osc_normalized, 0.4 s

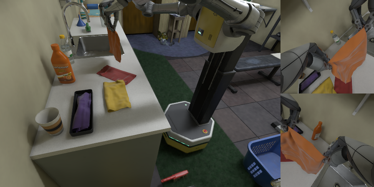R 731 -312 1216, 0 16 -99, 97 24 4, 0, tips 17 44 135, 28 52 135, 7 54 136, -11 51 131. L 722 -112 1218, 1 0 -100, -98 22 -1, 0, tips 17 -44 136, 25 -57 136, 6 -54 135, -11 -51 131. Base. Camera 826 815 1505, -23 -72 -66, -96 28 3

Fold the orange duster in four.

[0.002, -0.008, 0.003, -0.002, 0.007, 0.007, 1.00, 0.000, 0.000, 0.000, 0.000, 0.000, 0.000, 0.000, 0.000, 0.000, 0.000, 0.000, 0.000, -0.002, -0.001, -0.001, 0.006, 0.000, -0.012, 1.00, 0.000, 0.000, 0.000, 0.000, 0.000, 0.000, 0.000, 0.000, 0.000, 0.000, 0.000, 0.000, 0.000, 0.000, 0.000]
